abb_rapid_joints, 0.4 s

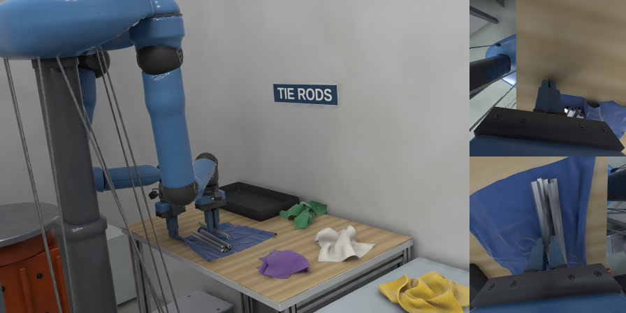R joints -42 0 95 0 -96 -42, 343 24 916, 0 0 -100, -100 9 0, 13. L joints -14 -25 111 0 -86 -77, 268 168 881, 0 0 -100, 100 -2 0, 2. Torso joints 845. Base. Camera -632 -1452 1544, 58 78 -22, 79 -61 -9
T_ROB_R: MoveAbsJ [-42.4,0.0,95.3,-0.2,-95.6,-42.2], vmax, fine, tool0;
T_ROB_R: g_MoveTo 12.7;
T_ROB_L: MoveAbsJ [-14.5,-25.2,110.9,-0.1,-85.5,-76.6], vmax, fine, tool0;
T_ROB_L: g_MoveTo 2.3;
Set_torso [845.0];
Set_base [0.0,0.0,0.0];

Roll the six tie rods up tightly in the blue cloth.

T_ROB_R: MoveAbsJ [-44.1,-1.8,95.9,0.0,-94.4,-40.4], vmax, fine, tool0;
T_ROB_R: g_MoveTo 8.0;
T_ROB_L: g_MoveTo 3.7;
Set_base [0.1,0.0,0.0];
